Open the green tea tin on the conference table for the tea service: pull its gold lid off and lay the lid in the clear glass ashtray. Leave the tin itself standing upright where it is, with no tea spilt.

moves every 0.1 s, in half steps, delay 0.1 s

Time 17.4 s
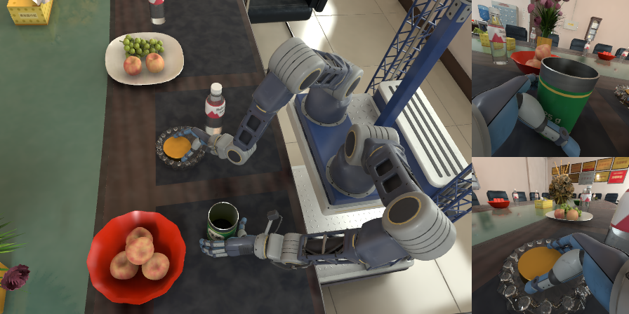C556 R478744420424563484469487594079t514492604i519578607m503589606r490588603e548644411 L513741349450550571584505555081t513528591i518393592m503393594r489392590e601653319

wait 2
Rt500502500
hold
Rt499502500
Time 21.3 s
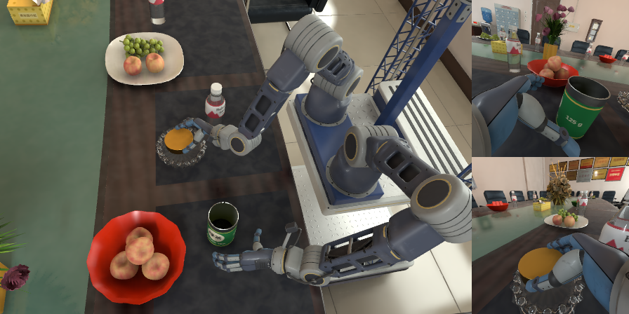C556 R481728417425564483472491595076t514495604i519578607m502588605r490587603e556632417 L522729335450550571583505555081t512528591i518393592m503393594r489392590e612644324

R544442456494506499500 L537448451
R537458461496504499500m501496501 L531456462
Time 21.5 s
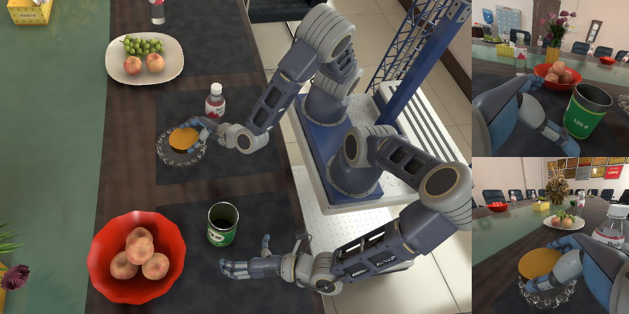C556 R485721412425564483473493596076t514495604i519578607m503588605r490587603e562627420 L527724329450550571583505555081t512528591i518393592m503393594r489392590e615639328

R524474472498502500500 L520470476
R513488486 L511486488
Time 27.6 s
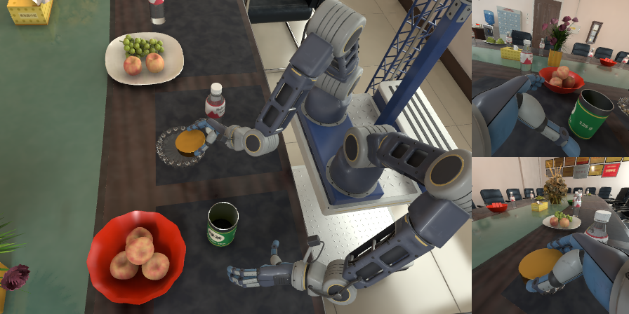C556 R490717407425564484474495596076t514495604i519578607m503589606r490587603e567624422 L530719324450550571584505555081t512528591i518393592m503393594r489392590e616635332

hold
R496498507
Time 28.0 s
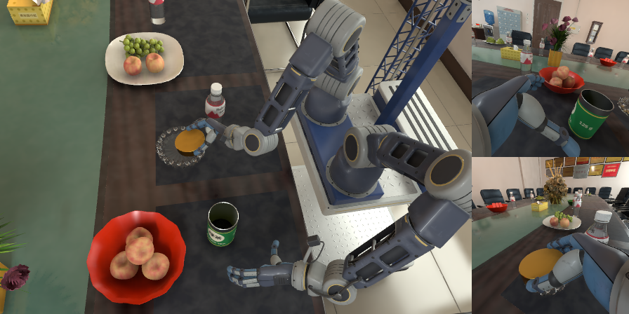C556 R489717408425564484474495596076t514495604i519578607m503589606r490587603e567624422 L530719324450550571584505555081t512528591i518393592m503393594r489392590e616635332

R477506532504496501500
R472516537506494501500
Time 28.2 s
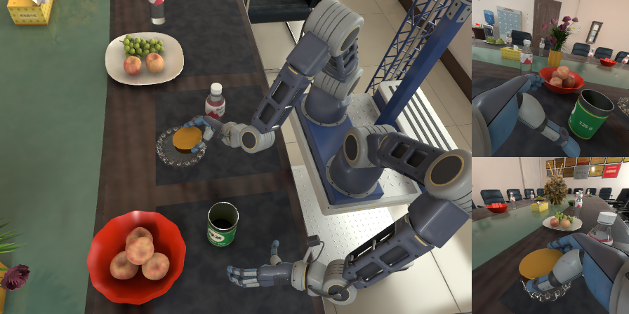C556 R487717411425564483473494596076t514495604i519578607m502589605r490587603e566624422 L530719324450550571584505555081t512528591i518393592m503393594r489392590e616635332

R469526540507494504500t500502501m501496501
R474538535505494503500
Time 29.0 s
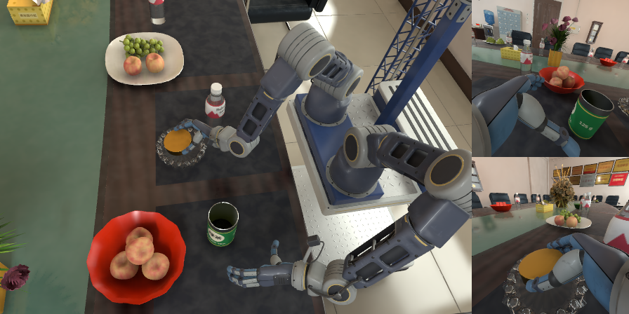C556 R479736420424563483468486594076t514495604i519578607m503589606r490587603e553636415 L530719324450550571584505555081t512528591i518393592m503393594r489392590e616635332

R502524500
R502516500
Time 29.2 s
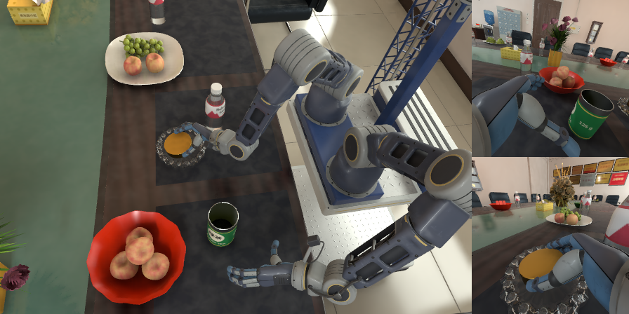C556 R479739420424563483468486594076t514495604i519578607m503589606r490587603e551639413 L530719324450550571584505555081t512528591i518393592m503393594r489392590e616635332

R502512500
R502510500
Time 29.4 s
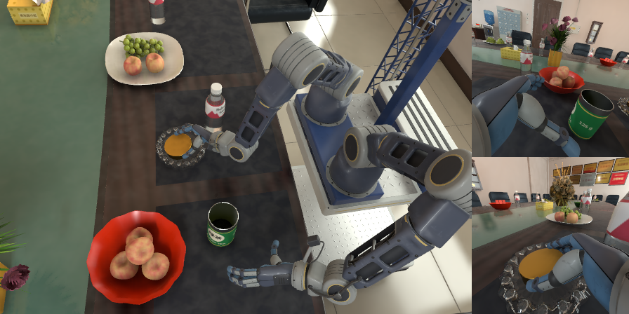C556 R479741420424563483468486594076t514495604i519578607m503589605r490587603e550641412 L530719324450550571584505555081t512528591i518393592m503393594r489392590e616635332

R502508502
R502504502
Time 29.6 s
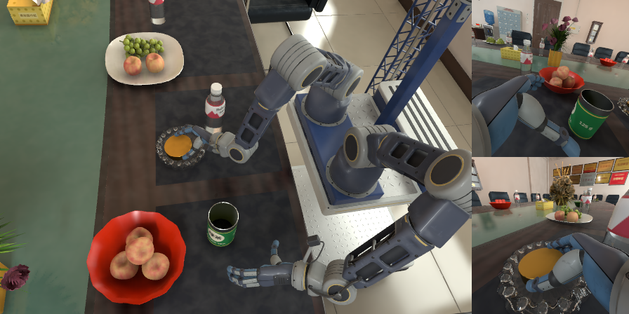C556 R479742420424563483468486594076t514495604i519578607m503589605r490587603e549642412 L530719324450550571584505555081t512528591i518393592m503393594r489392590e616635332

hold
R500500500
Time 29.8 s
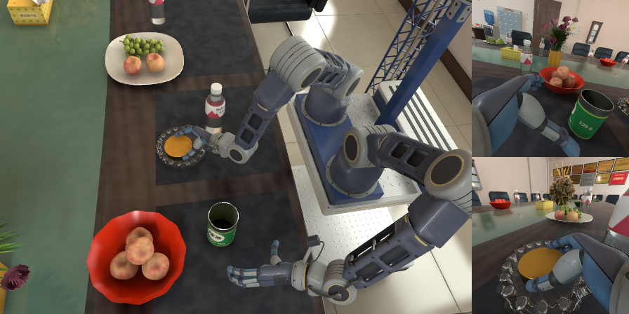C556 R479743420424563483468486594076t514495604i519578607m503589605r490587603e549643412 L530719324450550571584505555081t512528591i518393592m503393594r489392590e616635332

hold
R502498500
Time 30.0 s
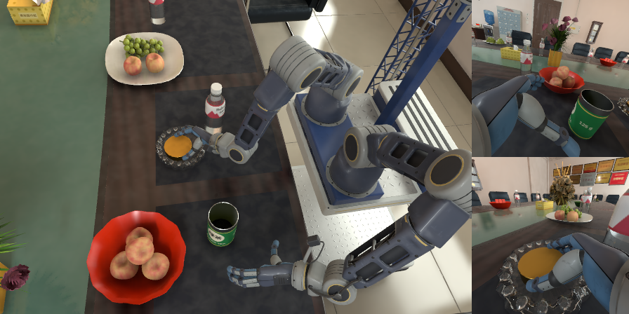C556 R479743420424563483468486594076t514495604i519578607m503589605r490587603e549643411 L530719324450550571584505555081t512528591i518393592m503393594r489392590e616635332

hold
hold
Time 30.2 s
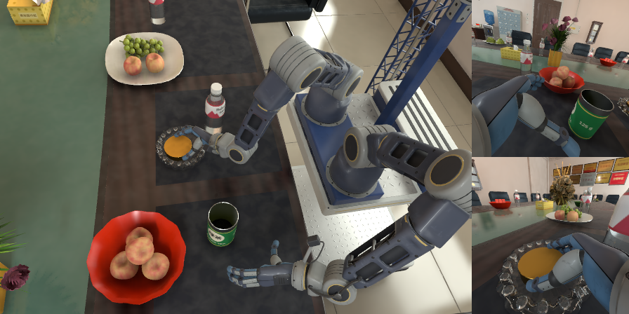C556 R479743420424563483468486594076t514495604i519578607m503589605r490587603e549643411 L530719324450550571584505555081t512528591i518393592m503393594r489392590e616635332

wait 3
Rt499496500i500508498m500500499r500505498
Rt499496499i499511496m500502498r500506497
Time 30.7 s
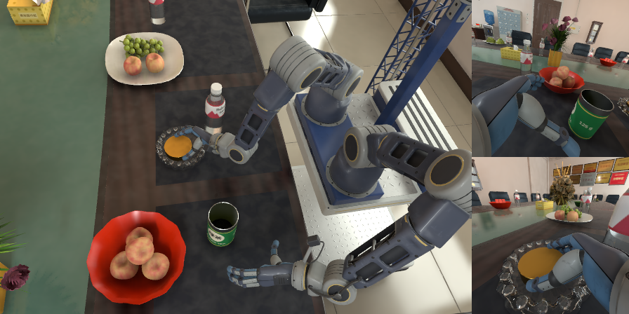C556 R479743420424563483468486594076t514495604i519578607m503589605r490587603e549643411 L530719324450550571584505555081t512528591i518393592m503393594r489392590e616635332

Rt499497499i499511496m501503498
Rt500497499i499508497m501504499r499505498
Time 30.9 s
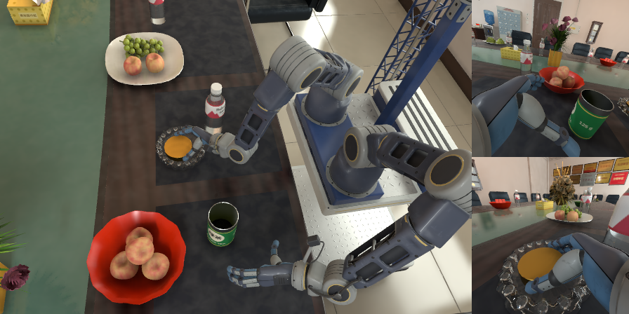C556 R479743420424563483468486594081t513492604i518584606m503589605r490589602e549643411 L530719324450550571584505555081t512528591i518393592m503393594r489392590e616635332

Rt500495498i500505498r499505498
Rt500495499i500503499m500502500r499505498
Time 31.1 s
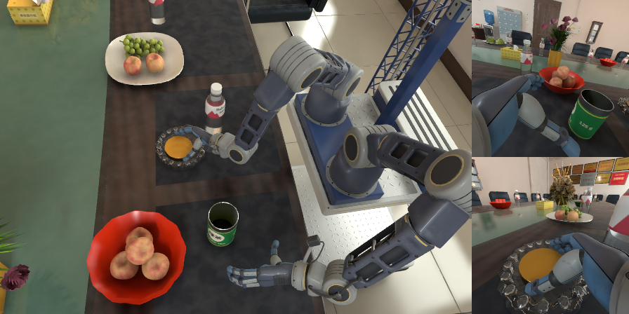C556 R479743420424563483468486594081t513491603i518590603m503591604r490590601e549643411 L530719324450550571584505555081t512528591i518393592m503393594r489392590e616635332

Rt500495498r499505498
Rt500494498r498506497
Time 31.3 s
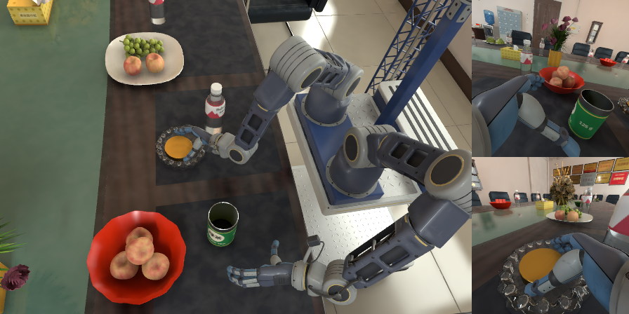C556 R479743420424563483468486594081t513490603i518592603m504593604r491591601e549643411 L530719324450550571584505555081t512528591i518393592m503393594r489392590e616635332

hold
Rt500493498r498507497
Rt500492498r497508497
Rt500492497
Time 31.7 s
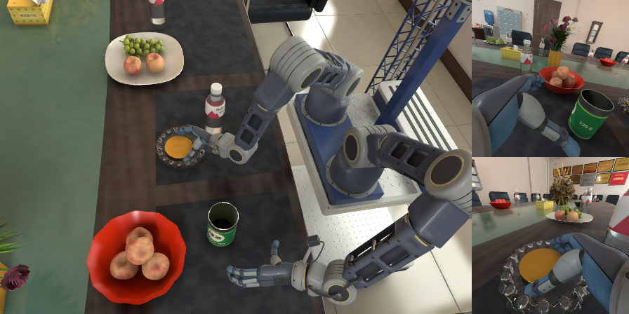C556 R479743420424563483468486594081t513489603i518593602m503593604r491591601e549643411 L530719324450550571584505555081t512528591i518393592m503393594r489392590e616635332

Rt500491496r497508497
Rt501493497i500498501m500498501r497504499
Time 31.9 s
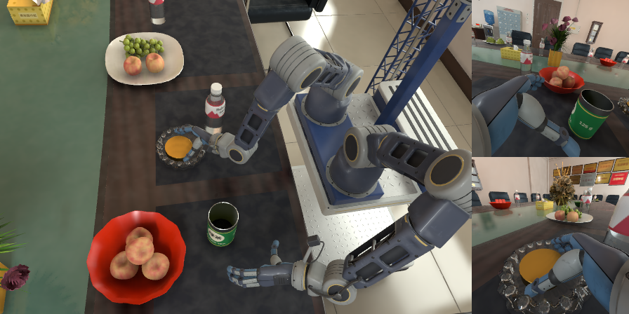C556 R479743420424563483468486594081t512489603i518593602m503593604r491592601e549643411 L530719324450550571584505555081t512528591i518393592m503393594r489392590e616635332

Rt501496499r498502500
Ri500498501
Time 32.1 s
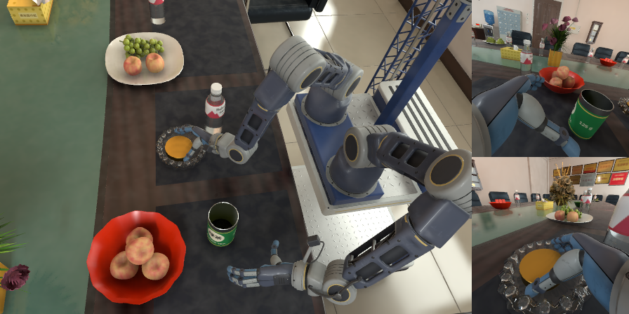C556 R479743420424563483468486594081t512489603i518593603m503593604r491592601e549643411 L530719324450550571584505555081t512528591i518393592m503393594r489392590e616635332

Rr497501500
hold
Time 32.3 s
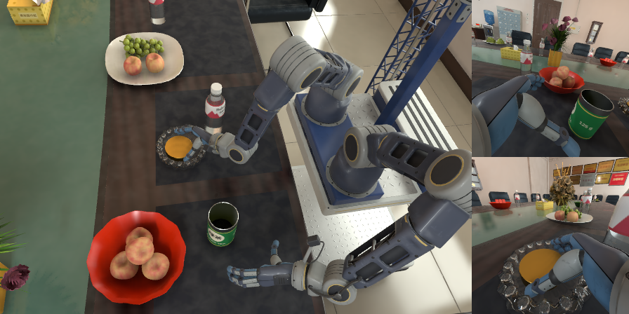C556 R479743420424563483468486594081t512489603i518591603m504591605r491592601e549643411 L530719324450550571584505555081t512528591i518393592m503393594r489392590e616635332

R502496502t501496498
R502490502
R502478500r497501499
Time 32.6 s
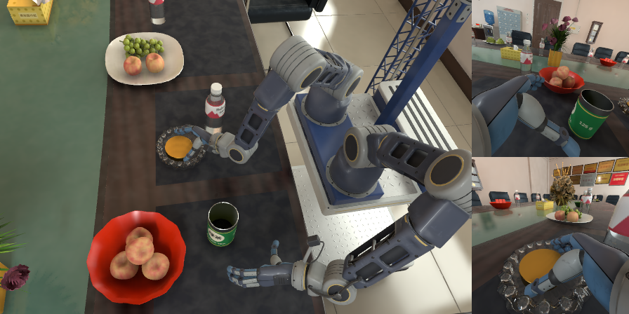C556 R479743420424563483468486594081t512489603i518591604m504591605r489591602e549643411 L530719324450550571584505555081t512528591i518393592m503393594r489392590e616635332

R502470500t501496499 L502496502
R502466500r501500500
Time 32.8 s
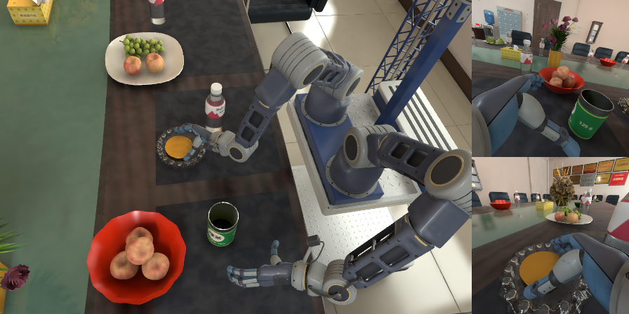C556 R479740420424563483468486594081t513487602i518591604m504591605r488592601e550641412 L530719324450550571584505555081t512528591i518393592m503393594r489392590e616635332

R502464500498502500500t500501501r502499501
R508452493497504497500t500503501
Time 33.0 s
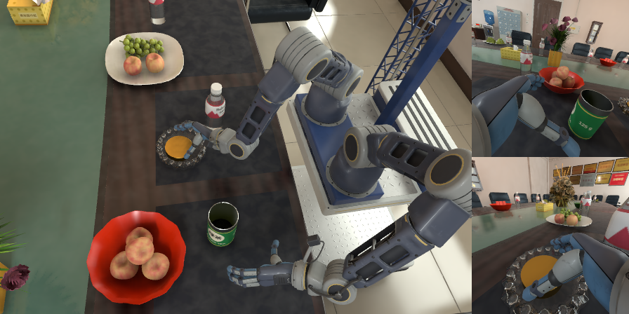C556 R479737420424563483468486594081t513484601i518591604m504591605r488593601e551638414 L530719324450550571584505555081t512528591i518393592m503393594r489392590e616635332

R513440486495504497500t500504501
R521436478495504497500
